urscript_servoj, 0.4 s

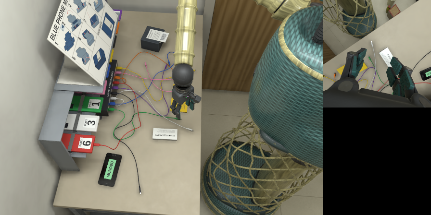R joints 107 4 65 121 -82 -57 -43, 426 185 197, -9 4 -100, 45 89 0, 66. Torso joints 817. Base. Camera 182 882 1396, 24 -47 -85, -89 -45 0
servoj([1.8714, 0.0784, 1.1386, 2.1203, -1.4334, -1.0020, -0.7521])
rq_move(105)
set_torso([0.817])
set_base([0.000, 0.000, 0.0000])

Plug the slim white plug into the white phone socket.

servoj([1.8308, 0.0649, 1.1219, 2.1275, -1.4563, -1.0311, -1.1657])
set_base([0.000, 0.000, -0.0001])
